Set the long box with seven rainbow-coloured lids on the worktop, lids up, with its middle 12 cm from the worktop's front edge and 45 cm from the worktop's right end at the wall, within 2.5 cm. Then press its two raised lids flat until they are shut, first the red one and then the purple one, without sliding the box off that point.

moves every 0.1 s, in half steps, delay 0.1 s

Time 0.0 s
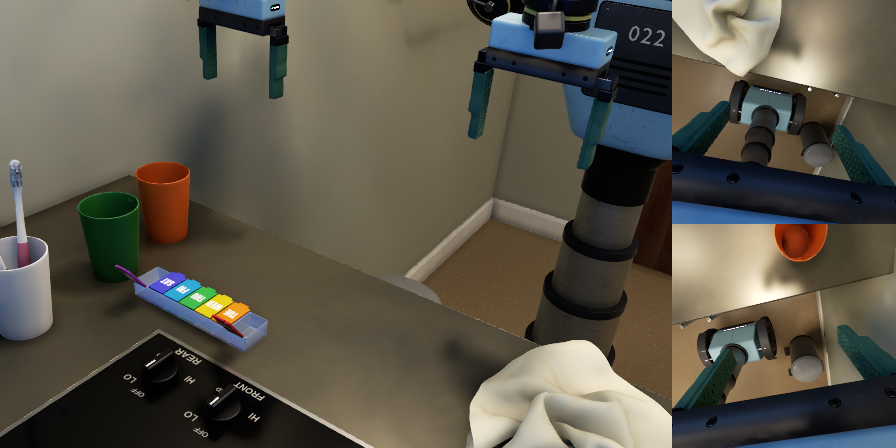C529 R470576483500600500418500557110e498511551 L555568418500600499417501556110e625523398

hold
R499500502500502500500
R497500509500506500500
R493500521500516500500
R489500532500528500500
R487502544502538501500e502524537
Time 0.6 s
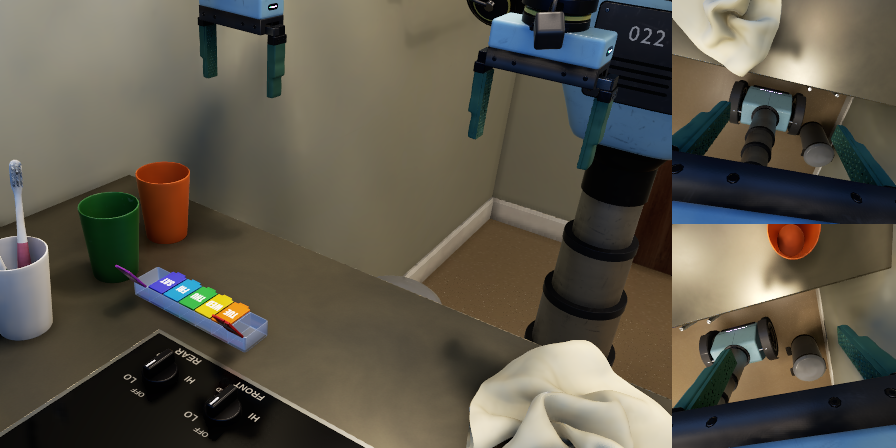C529 R469576485500600500421499561110e499512553 L555568418500600499417500556110e625523398

R487506550502546501500e503536547
R488514553500554500500e502546549
R492520552500560500500e503552547
R499526546501562498500e502562543
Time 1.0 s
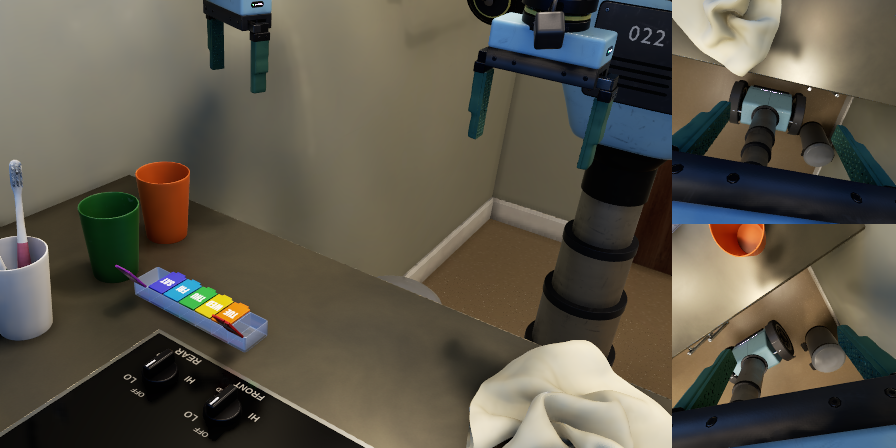C529 R467577495500600501446499584110e499519563 L555568418500600499417500556110e625523398

R505530535501564496500e500572536
R509536522501564496500e498576525
R512536508501562496500e494578511
R517534493501558496500e494576500
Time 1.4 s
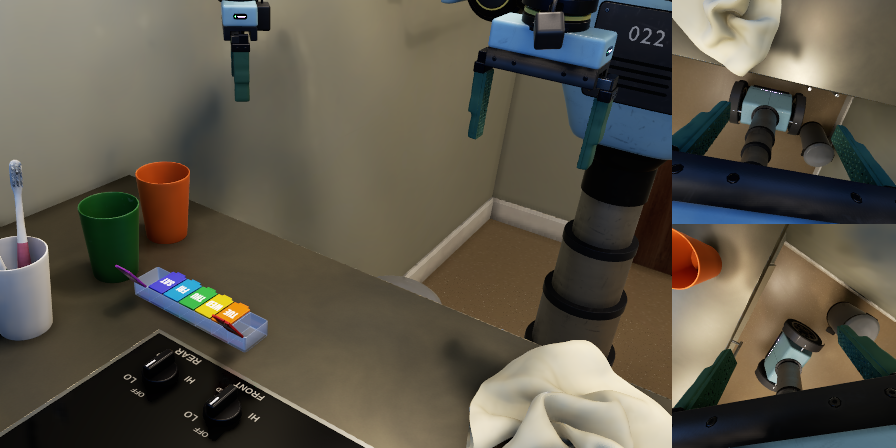C529 R467584503502600500490500599110e499534570 L555568418500600499417500556110e625523398

R520530479501554498500e489572488
R521526471502548501500e489568477
R519516462501542503500e488558468
R518510460501536503500e488548466
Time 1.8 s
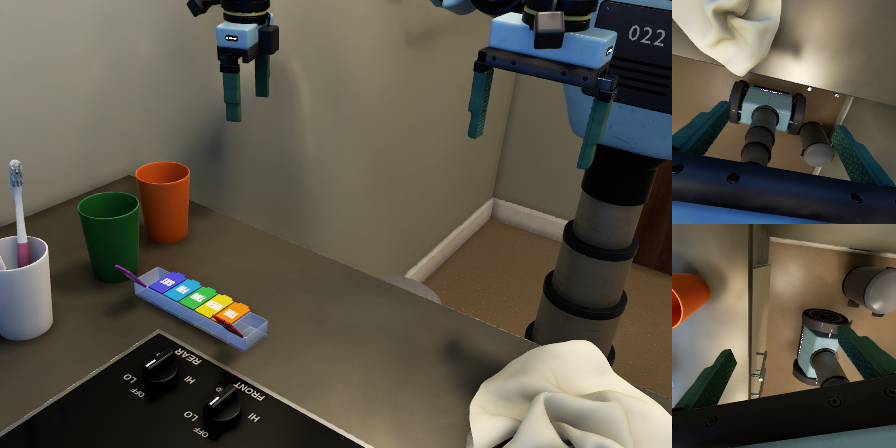C529 R471590500503600500530499595110e497549568 L555568418500600499417501556110e625523398

R518504462499530504500e490540463
R514502465499524504500e492528470
R511500474499518502500
R506500483499510502500
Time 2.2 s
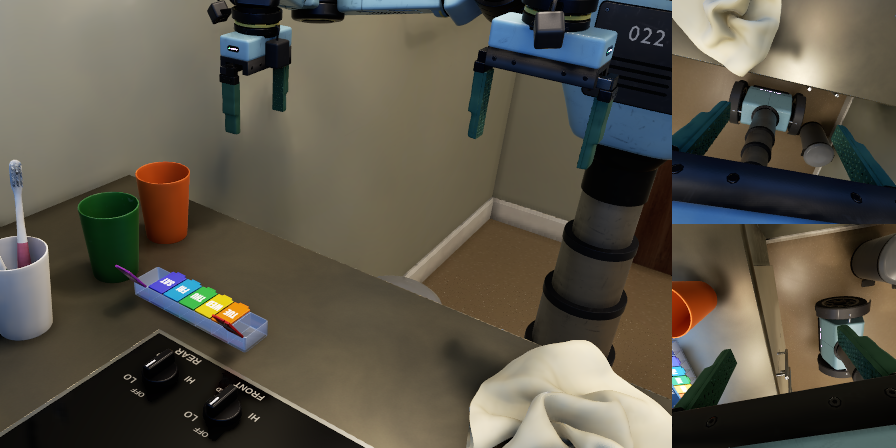C529 R475592492501600500551500586110e495558560 L555568418500600499417501556110e625523398

R503500492
R501500498500502500500
hold
R500500500500500500500
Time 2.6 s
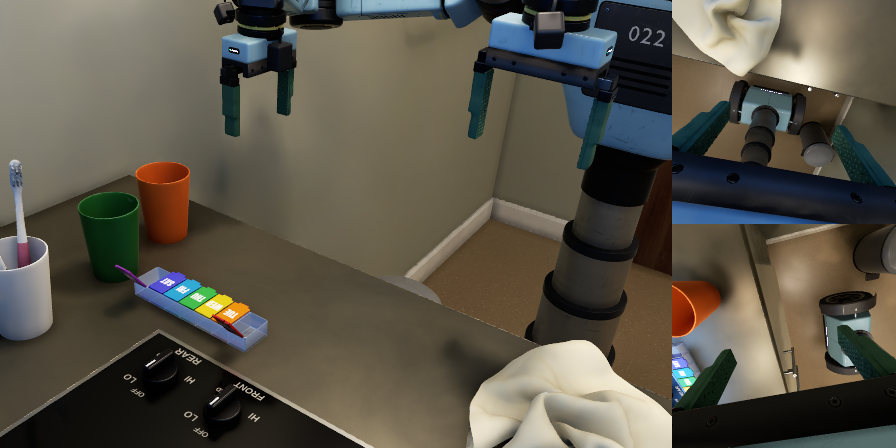C529 R476592490500600500555500583110e494560558 L555568418500600499417501556110e625523398

R500500500500498500496
R498504480500500500500e495508479
R493508447500500500495e487520445
R489512416e483522416
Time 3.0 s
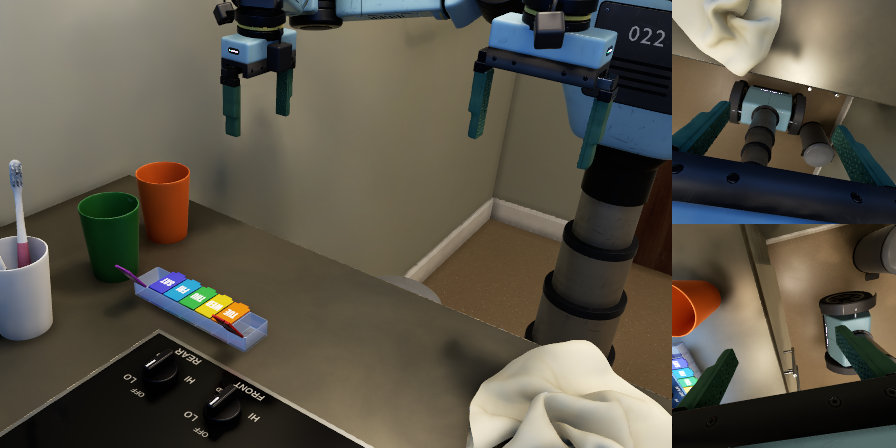C529 R475592488500600500555500583106e494561556 L555568419500600499417501556110e625523398

R487514396500500500495e482512399
R486516387e486498395
R484516387499500502495e491484399
R484516388e498486396
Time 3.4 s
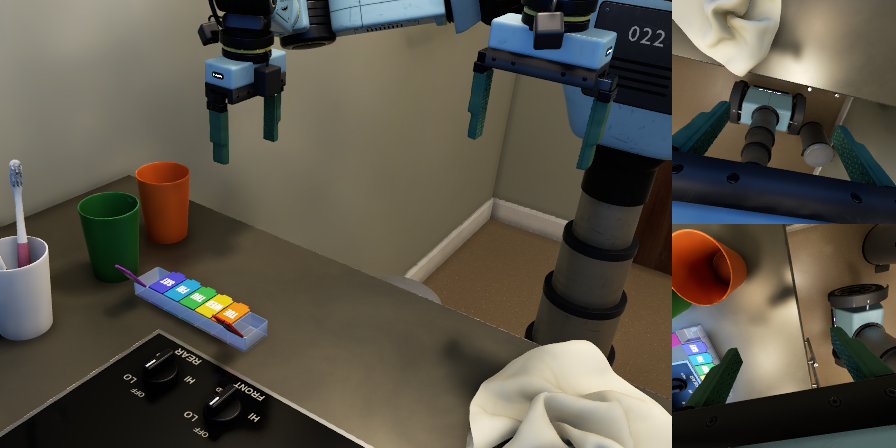C529 R473595468501600500556499583096e490563536 L555568418500600499417501556110e625523398

R484516387499500502494e509494389
R486518387
R486518387498500499496
R485522391
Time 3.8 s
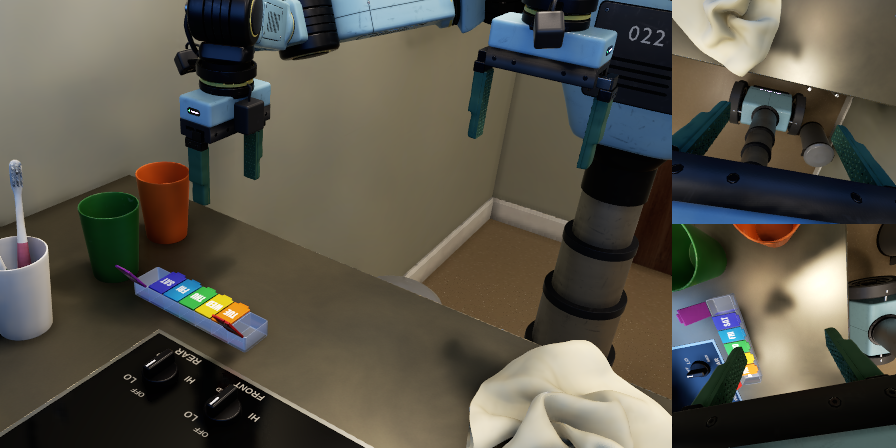C529 R469599444500600501556499583085e492561512 L555568418500600499417501556110e625523398

R485528397
R489538416499500502500
R493548447
R496544475
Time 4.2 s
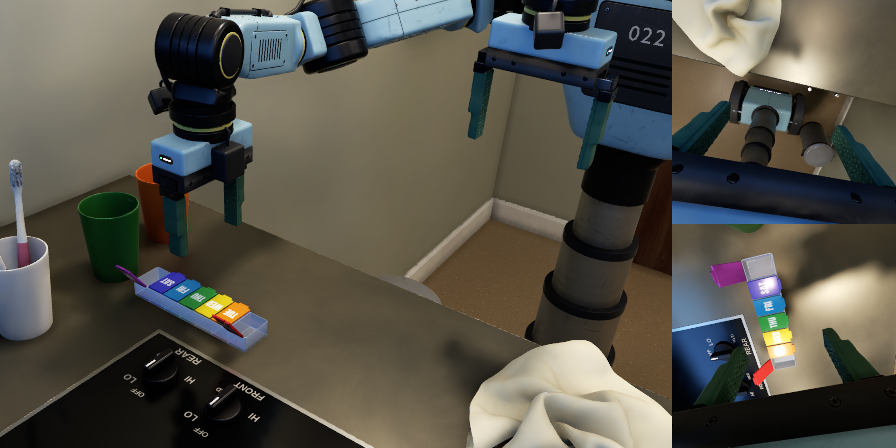C529 R466605423501600501556499583081e501557488 L555568418500600499417501556110e625523398

R498526493
hold
hold
hold
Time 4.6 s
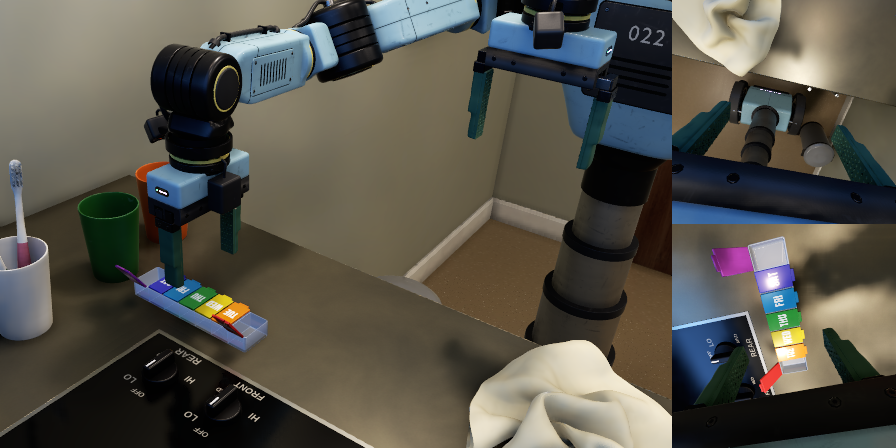C529 R466610420500600500556500583081e505558483 L555568418500600499417501556110e625523398

R496526505500502500496
R494550511500502500484
R494562511
R496560505500500500493
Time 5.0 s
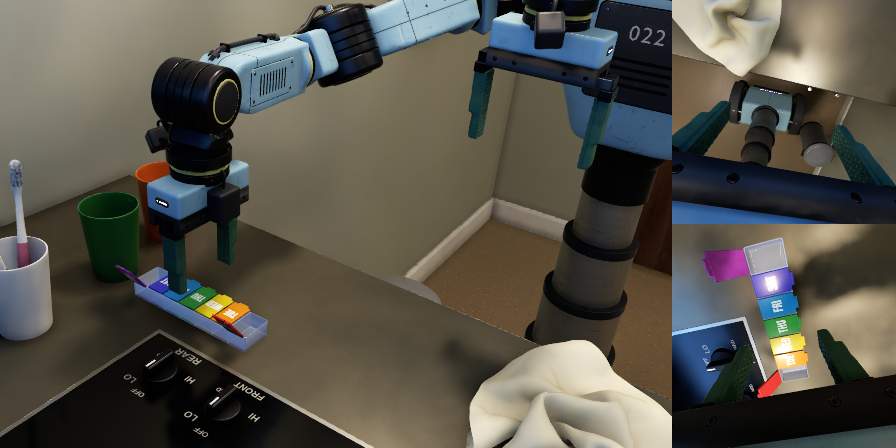C529 R465615421500600500556500583065e505561484 L555568418500600499417500556110e625523398

R500550500
R503536499
R500520500
hold
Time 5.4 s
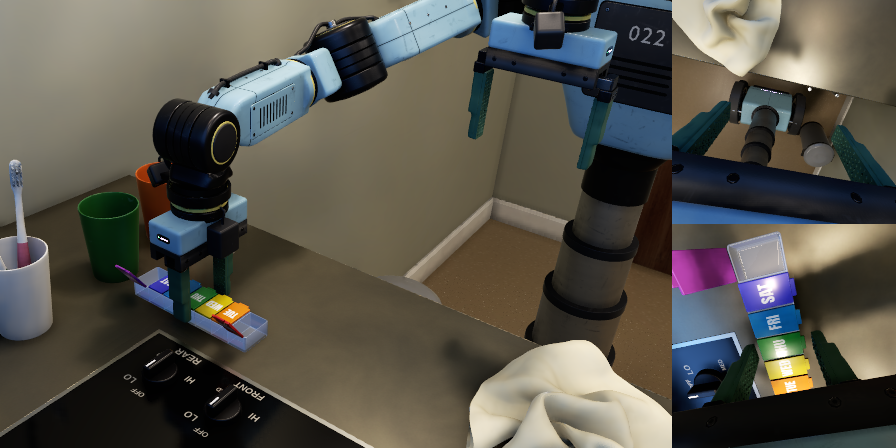C529 R465626422500600501556500583058e507565483 L555568418500600499417500556110e625523398

hold
R500498500500500500484
hold
hold
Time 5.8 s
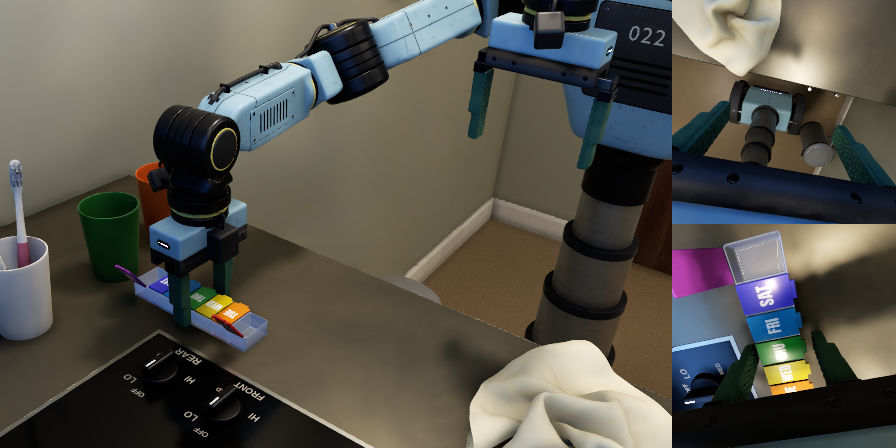C529 R465627422500600501556500583054e507565483 L555568418500600499417500556110e625523398

hold
R500496500
R500478500
R500460500
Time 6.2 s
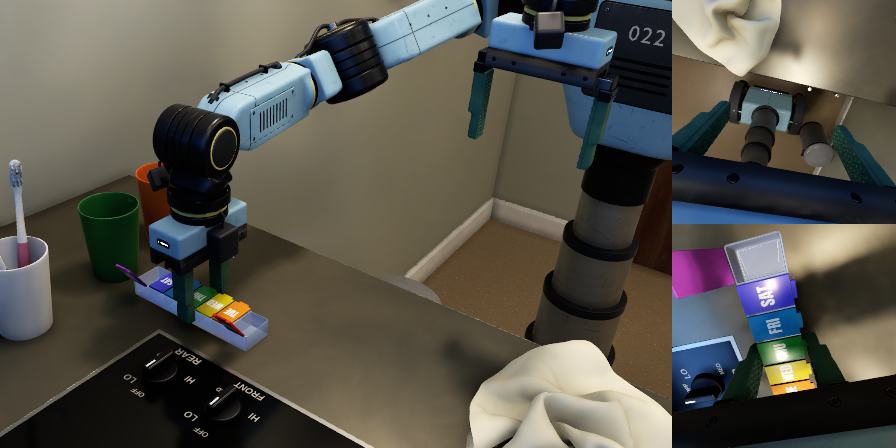C529 R465626422500600501556499583045e507565483 L555568418500600499417501556110e625523398

R500456500
R502466501
R500482500
R500494500
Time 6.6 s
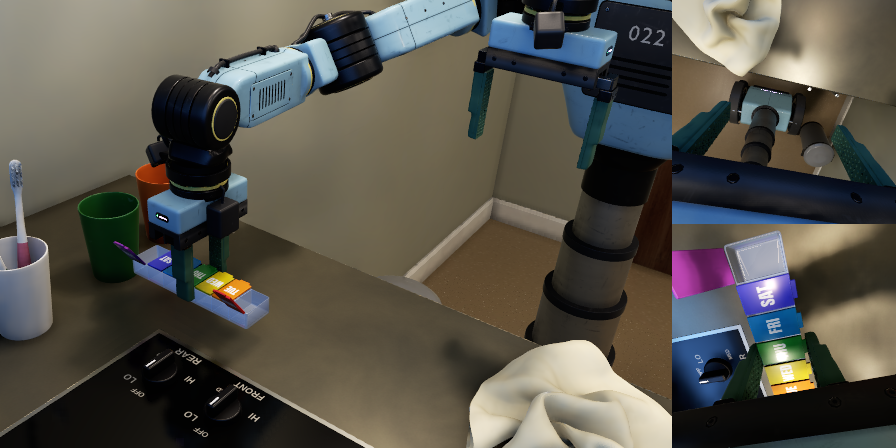C529 R465618422500600501556500583045e505563484 L555568418500600499417500556110e625523398

hold
R500500500
R504500501
R528498504e485512531
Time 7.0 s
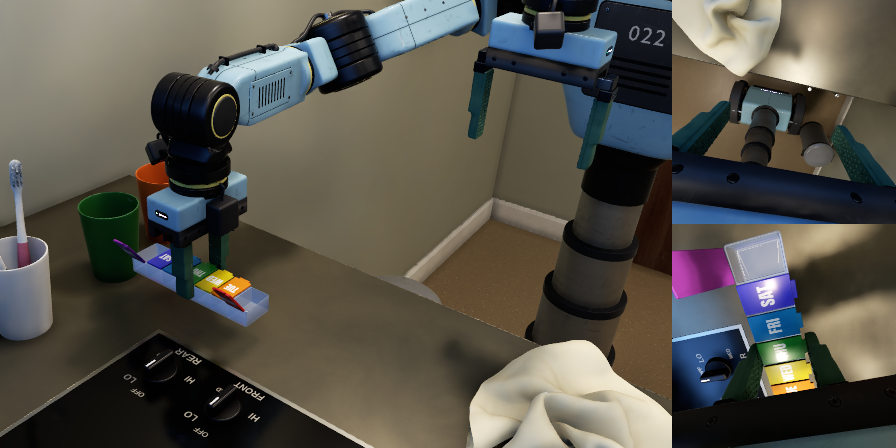C529 R465618422500600501556500583045e505562485 L555568418500600499417500556110e625523398

R556494509e477524549
R581492516e476528557
R595494518498500499500
R600502518
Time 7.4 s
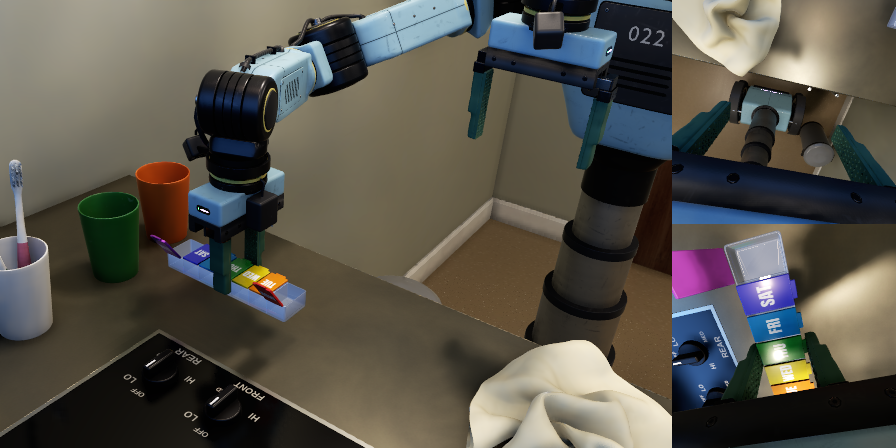C529 R478617424499600500556500583045e501566493 L555568418500600499417500556110e625523398

R591512517
R566532510
R539548505
R518546502
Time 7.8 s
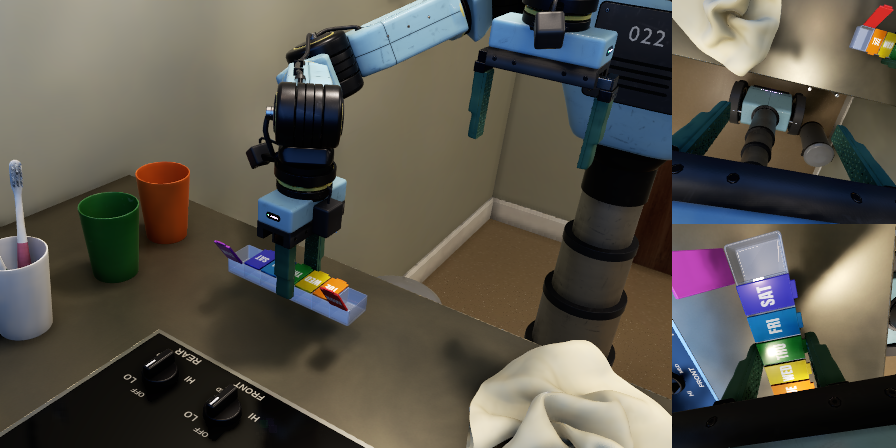C529 R494621426499600500556501583045e500573500 L555568418500600499417500556110e625523398

R506530500501500498519
R500514500
hold
hold
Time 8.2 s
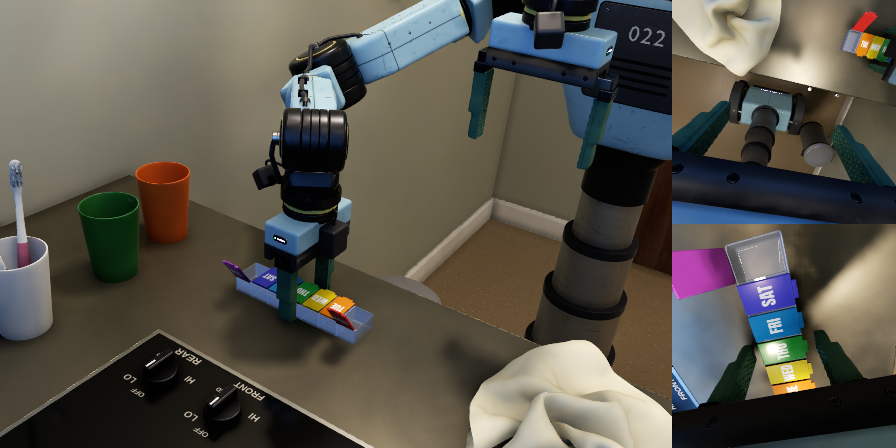C529 R495627427500600500556500583064e501577500 L555568418500600499417500556110e625523398

R500500500
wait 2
R500472500
R502444494
R511444463
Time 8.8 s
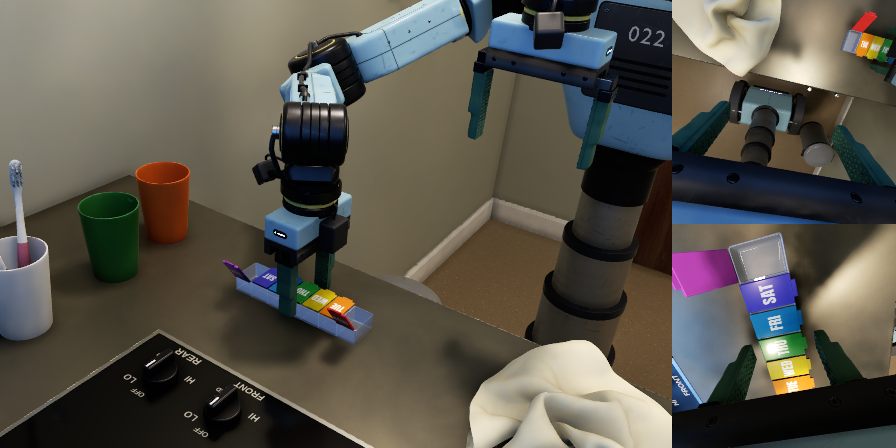C529 R495623426500600500556500583064e501576500 L555568418500600499417501556110e625523398

R526464433
R542482428
R551492444e531488447
R552498472e518496472
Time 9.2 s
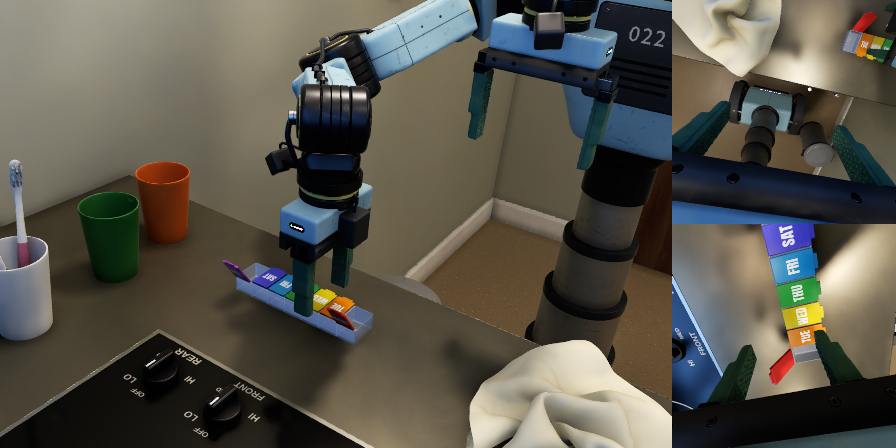C529 R502616414500600501556499583064e505571489 L555568418500600499417500556110e625523398

R547498497
R538492518
R529486533
R526492541
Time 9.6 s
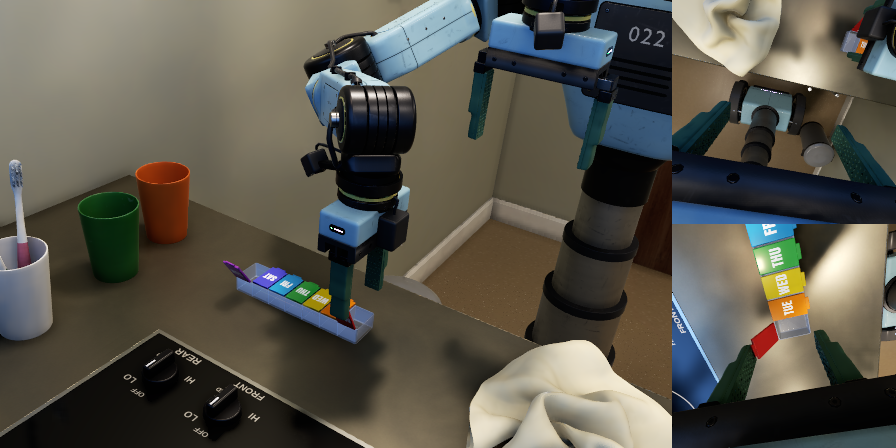C529 R511615414500600500556500583064e507572486 L555568418500600499417500556110e625523398

R525502543
R525516538
R522526533
R515532524
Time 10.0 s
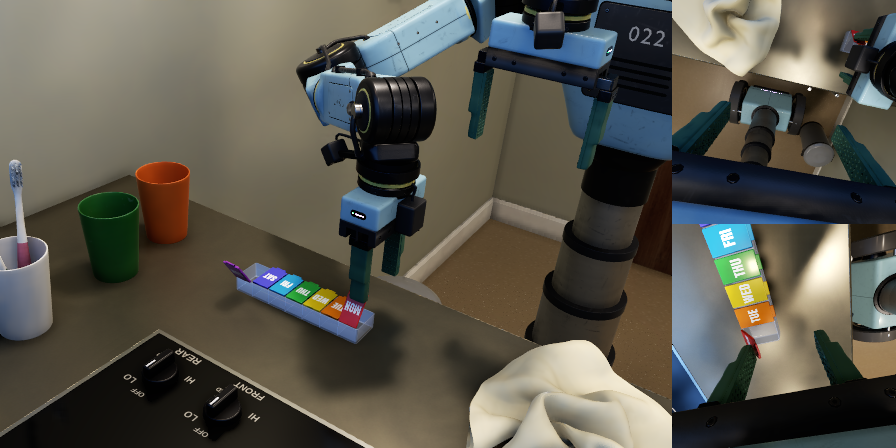C529 R517616422500600500556500583064e504575493 L555568418500600499417500556110e625523398

R510530514
R504526506
R501520503
hold
